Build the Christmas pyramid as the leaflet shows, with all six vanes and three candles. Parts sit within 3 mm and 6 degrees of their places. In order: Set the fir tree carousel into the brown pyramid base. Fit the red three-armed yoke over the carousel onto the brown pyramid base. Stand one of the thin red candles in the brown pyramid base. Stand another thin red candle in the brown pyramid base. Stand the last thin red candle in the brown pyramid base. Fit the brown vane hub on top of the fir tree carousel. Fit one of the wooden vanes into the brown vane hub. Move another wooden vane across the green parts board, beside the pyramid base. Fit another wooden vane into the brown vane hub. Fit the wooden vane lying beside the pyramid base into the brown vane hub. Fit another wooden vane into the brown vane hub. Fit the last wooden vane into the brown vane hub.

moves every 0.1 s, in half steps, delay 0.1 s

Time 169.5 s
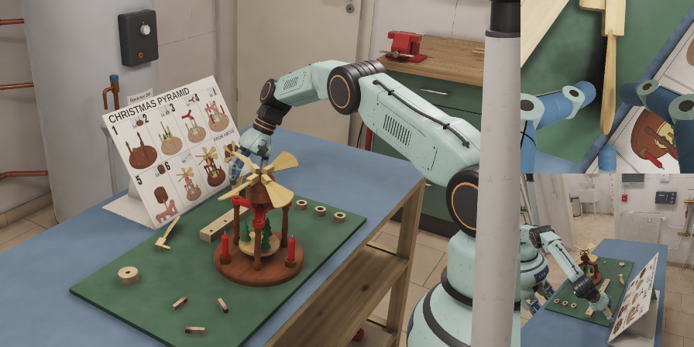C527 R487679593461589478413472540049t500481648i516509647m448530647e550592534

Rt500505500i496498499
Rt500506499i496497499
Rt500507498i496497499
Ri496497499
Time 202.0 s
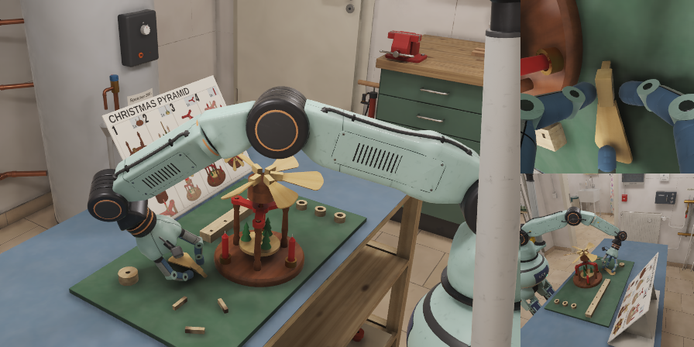C527 R465680496553580529418556495049t500482647i516509647m448530646e508587469

Rt500503499i495497498m504502501
Rt500504499i495497499
Rt500506498i495497498m503502500
Rt500507498i495497498
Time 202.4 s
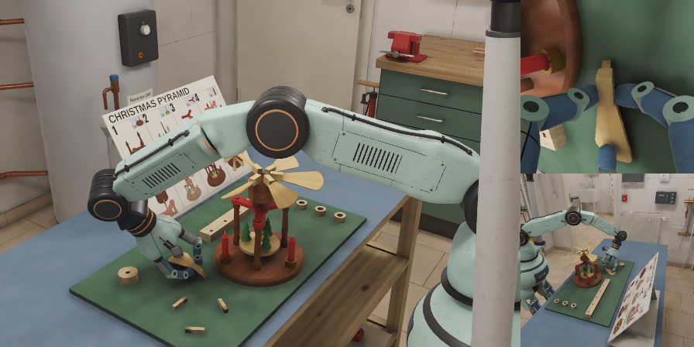C527 R465680496553580529417556495044t500485647i513508647m449530647e508587469

Rt500508498m502502499
R500502500m502503499
Rt500506497m501503499
hold
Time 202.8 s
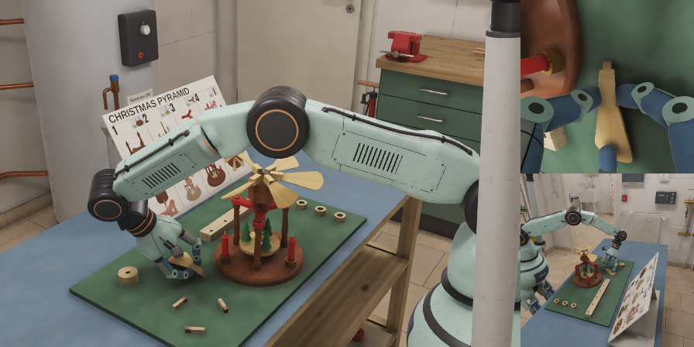C527 R465680496553580529418556495043t500488647i513508647m448531646e508587469

hold
R499500502
R499494502
R500488500
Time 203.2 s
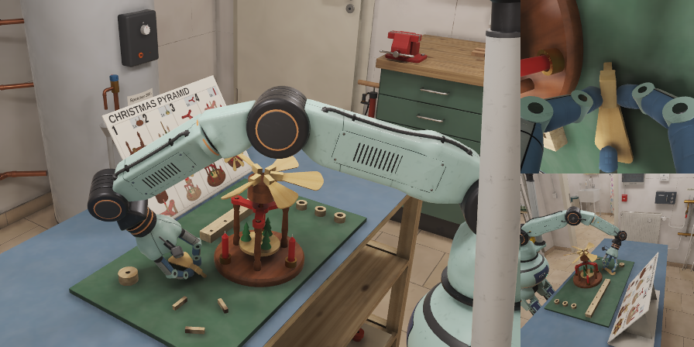C527 R465679496553580529418556495043t500488646i513509647m448532646e508587469

R500480500t500497501m500497501
R500474500t500495502
R500470500t500493502
R500480500
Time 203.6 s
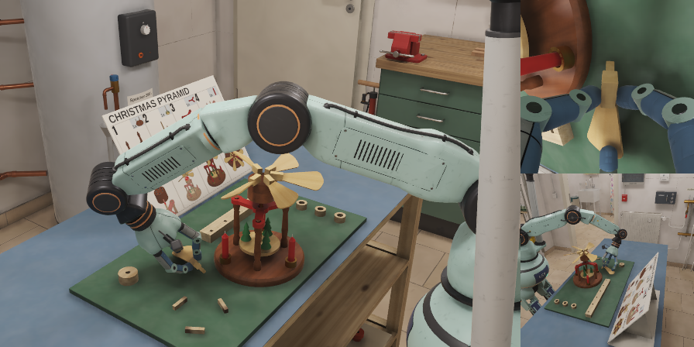C527 R465675496553580528418557495043t500485647i511508647m448531646e509585469

R500492500t500500499
Rt500505498i498498499
hold
hold
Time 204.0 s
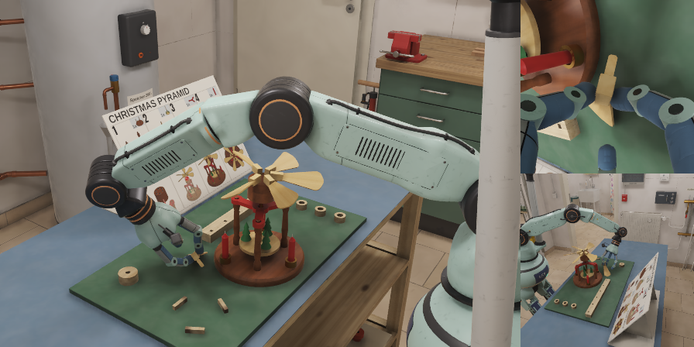C527 R465673496553580528418557495043t500482648i509506646m448530647e509583469

R500498500t500504499
R500494500t500507499
R500488500t500507498
R501484498t500509497
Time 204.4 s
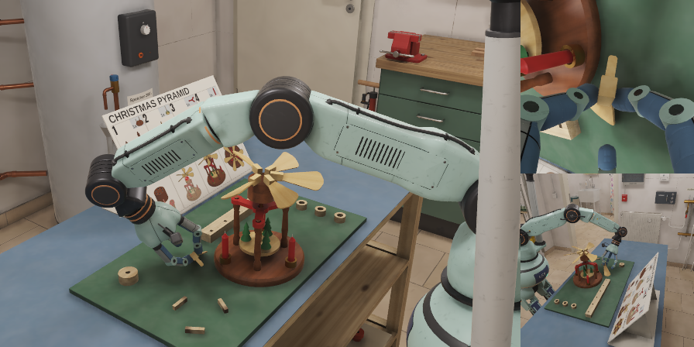C527 R465672496553580528418557495042t500485647i509507646m448530647e509583469

R501478498t500508496
R500474500
R500482500
R500494500
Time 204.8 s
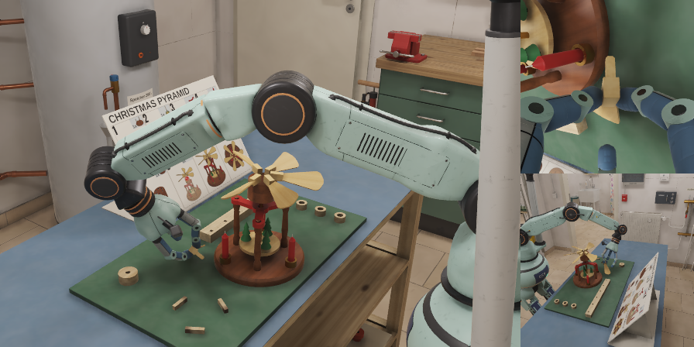C527 R465668496553580528418556495041t500488646i511510647m448530647e510580469

hold
hold
R496504501497492505500
R489508501493486513500
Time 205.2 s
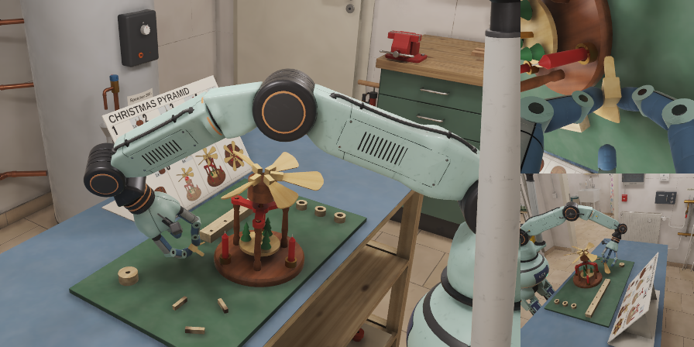C527 R465667496553580528418557495041t500489646i511510647m448530647e511580469

R487510503492484516500
R487510503490484516500
R489510503490484514500
R491512502492484514500
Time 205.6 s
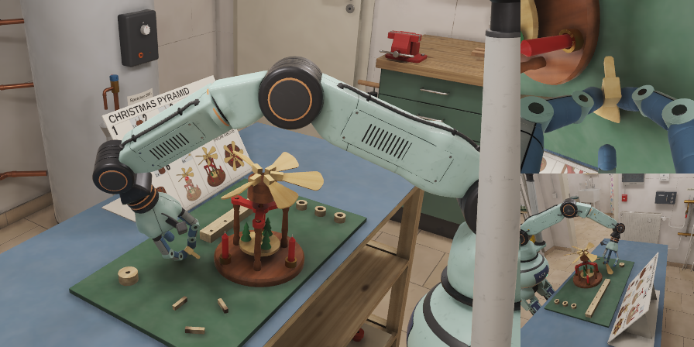C527 R462669496541587529414547482041t500489646i511510647m448530647e513574470

R500518500493490511500
R513522497497494505500
R518526496
R519526497
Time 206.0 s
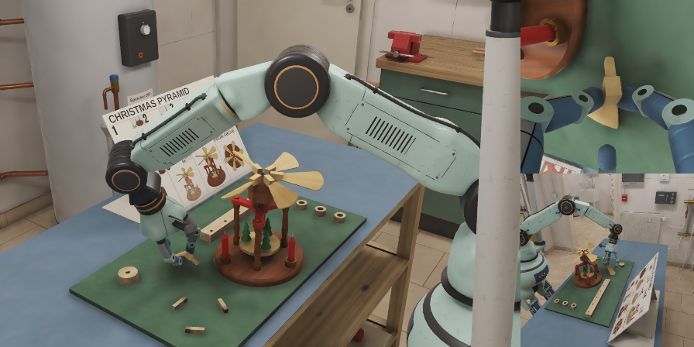C527 R462673497532591528412540473041t500489646i511510647m448530647e515569470

R518526501
R516524502
R508514500
hold
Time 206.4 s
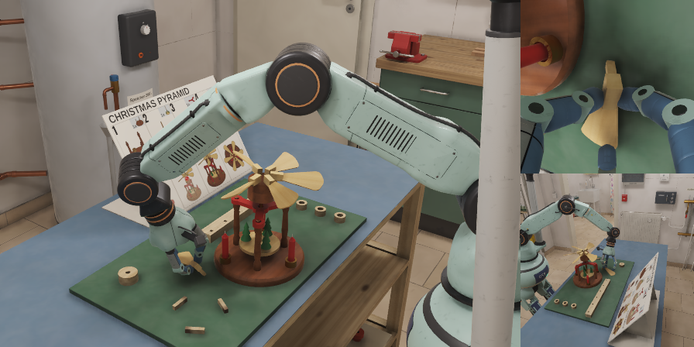C527 R466679496532591528412539473041t500489646i511510647m448530647e516569471

hold
hold
Rt500496499i503502500
hold
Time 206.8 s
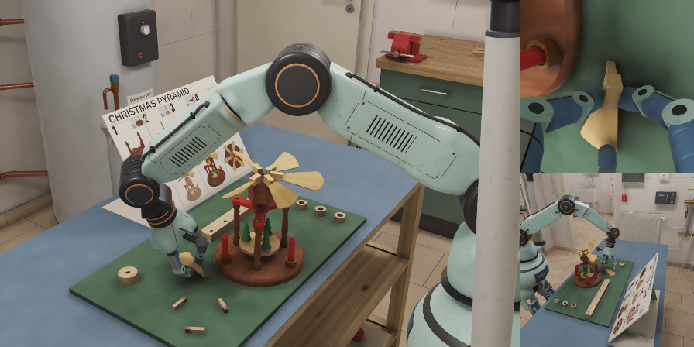C527 R466679496532591528412539473041t500489646i511510647m448530647e516569471

Rt500496499i503502500
Rt500495500i503501500
Rt500494502i504500500
Ri504499500
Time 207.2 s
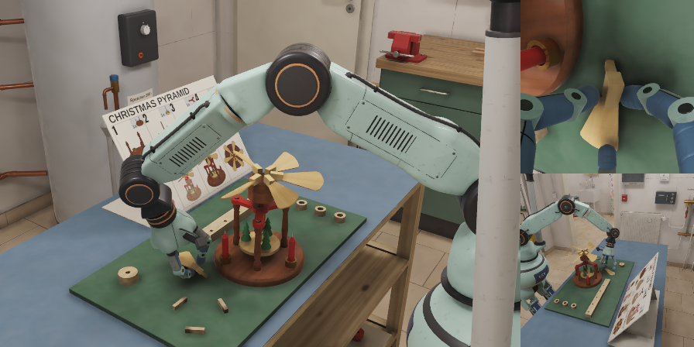C527 R466679496532591528412539472048t500483645i515512647m448530647e516569471

hold
hold
Ri501499500
hold
hold
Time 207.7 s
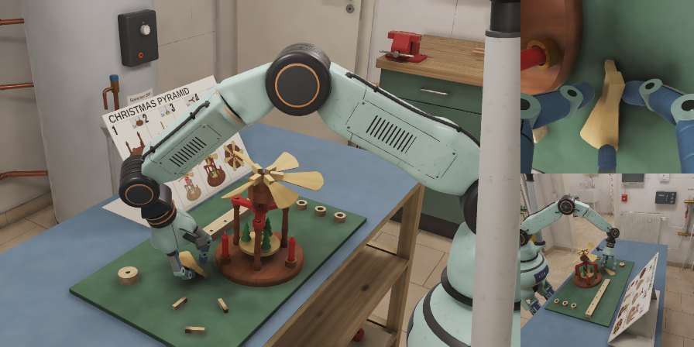C527 R466679496532591528412539472051t500480647i518511647m448530647e516569471

R499492498
R495482495
R490472491
R490472491
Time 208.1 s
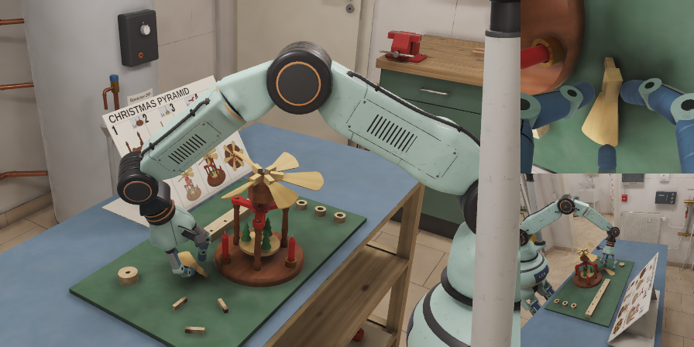C527 R465676495532591528412539472051t500480647i518510647m448530647e516568470

R493482494
hold
R500500500
hold
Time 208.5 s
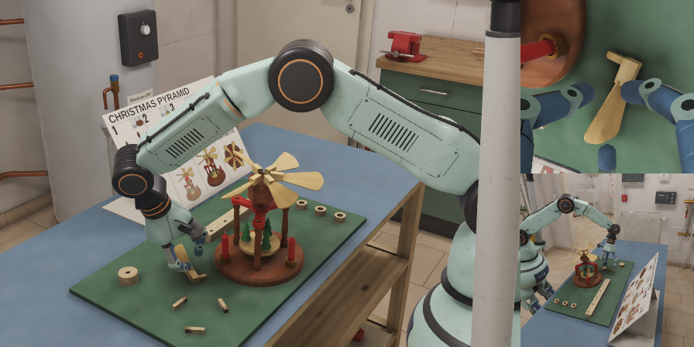C527 R464673494532591528412539472051t500480647i518510647m448530647e516567469

hold
hold
hold
hold
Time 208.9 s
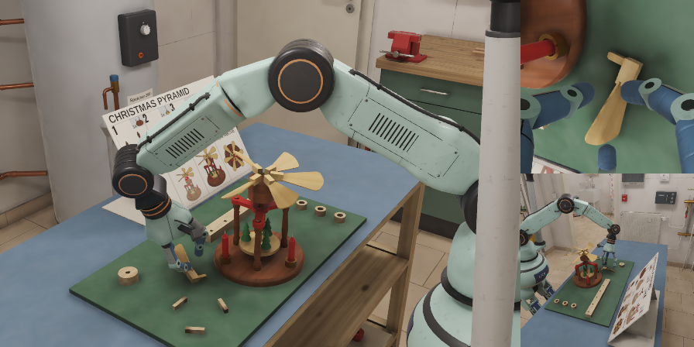C527 R464673494532591528412539472051t500480647i518510647m448530647e516567469

hold
hold
hold
R495498497499514496500
R489498493500528492500
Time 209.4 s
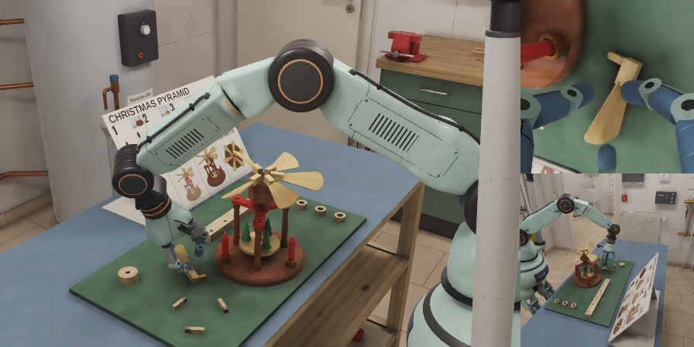C527 R464673494532591528412539472051t500480647i518510647m448530647e516567469

R486500492503532488500
R486502490505532489500
R488504491504528491500
R493504494502522492500
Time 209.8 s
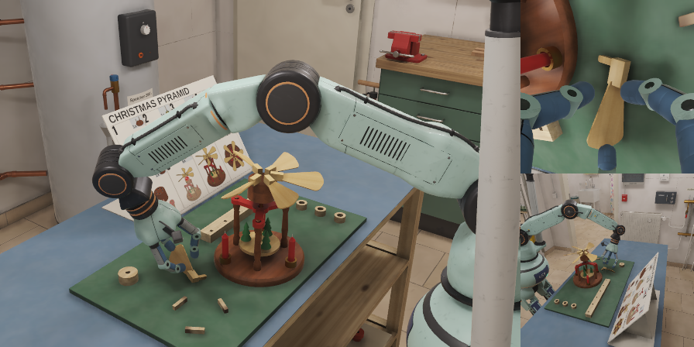C527 R462673492544587521412546493051t500480647i518510647m448530647e511578470

R497502497502512494500
hold
hold
R500500500
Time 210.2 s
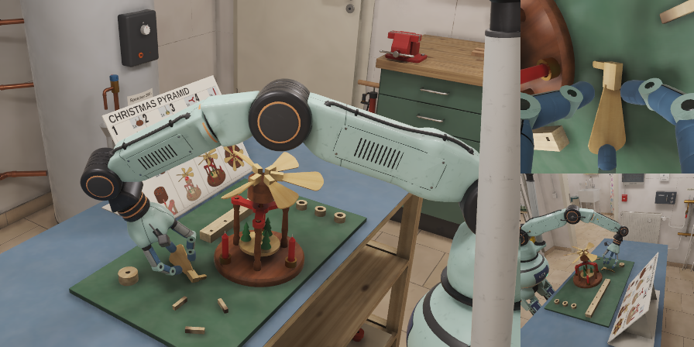C527 R461673491550585517413550503051t500480647i518510647m448530647e509584470

R499504502
R503516505
R508526508501500502500
R511522513
